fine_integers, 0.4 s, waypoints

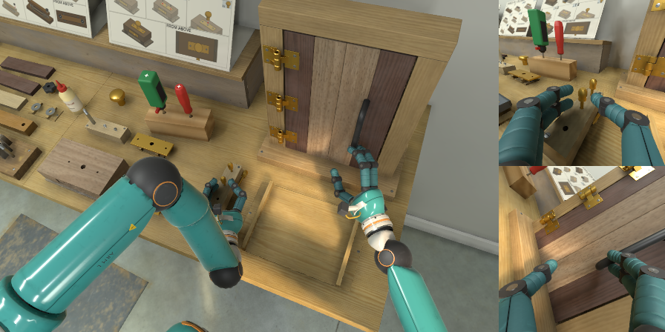R 645 -151 966, 78 63 2, 26 -36 89, 75, tips 0 -46 146, 12 45 146, -12 48 147. L 530 129 886, 88 46 -12, 46 -89 0, 25, tips 0 22 145, 12 -21 147, -12 -20 147. Base. Camera 179 -178 1714, 44 27 -86, 38 -92 -10
64536,-15137,96604,12573,15607,20046,7499,0,-4571,14587,1152,4489,14622,-1152,4786,14729,53010,12855,88552,-20843,-5077,-18407,2516,0,2181,14526,1151,-2054,14659,-1152,-2036,14659,0,0,0

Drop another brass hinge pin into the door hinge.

64644,-15124,96551,12673,15627,20065,7296,0,-4573,14590,1151,7990,14022,-1151,897,13827,53663,13203,88262,-20866,-5066,-18395,2503,0,2189,14524,1152,-2010,14602,-1151,-1999,14625,1,11,-1
